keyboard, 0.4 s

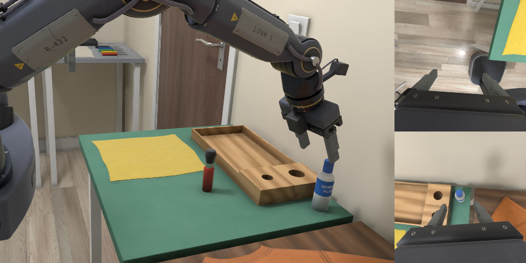R 271 302 742, 42 87 27, 54 0 -84, 66. L -371 275 1216, 0 100 0, 39 0 -92, 110. Base. Camera 455, 3 36 93, 100 -8 0

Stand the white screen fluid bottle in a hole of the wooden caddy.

R> d25 f57 w17
